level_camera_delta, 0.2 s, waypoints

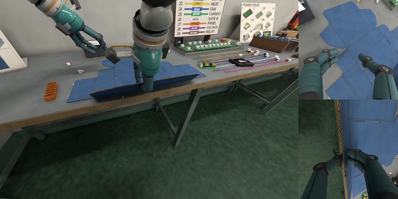R -21 173 270, -14 90 41, -29 -44 85, 0, tips 0 -12 144, 12 3 144, -12 3 145. L -211 118 448, 36 80 48, 91 -18 -38, 49, tips 0 34 146, 12 -33 147, -12 -33 147. Base. Head 6 42. Camera 1022, 0 67 74, 100 0 0

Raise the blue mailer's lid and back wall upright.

R504490500497500505501t500521488i500484492m500484491 L468503518497479473502t500501500i500499500m500499500 E500499
